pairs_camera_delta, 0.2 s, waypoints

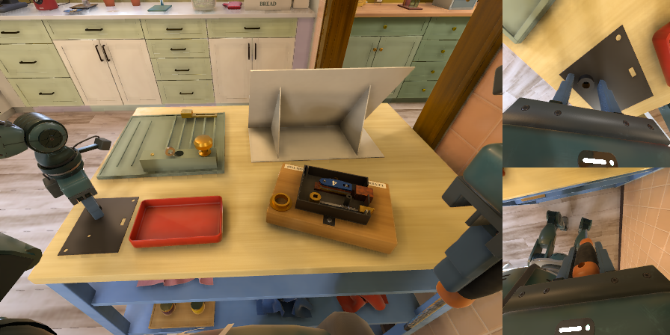R 189 87 202, 0 75 66, 100 -7 7, 33. L -373 93 571, 1 74 67, 68 49 -54, 45. Base. Head 19 42. Camera 467, 0 -74 -67

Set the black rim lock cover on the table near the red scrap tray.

R: position x=+0 y=+0 z=+0 grip=-33 | L: position x=+0 y=-19 z=-18 rotation rx=+0.0 ry=+0.0 rz=+0.0 | base forward=+0 left=+0 turn_left=+0.0 | head pan=-0.1 tilt=+0.0
